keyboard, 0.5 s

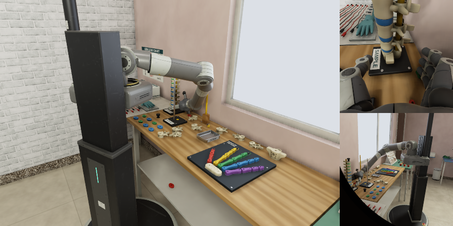R 72 589 1606, -39 41 82, 90 -1 43, 127, tips 0 -76 176, 30 74 178, 0 74 178, -30 74 178. Base. Camera 644, 0 37 93, 100 0 0

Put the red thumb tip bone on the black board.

> a5 r4 s33 k5 e1 j1
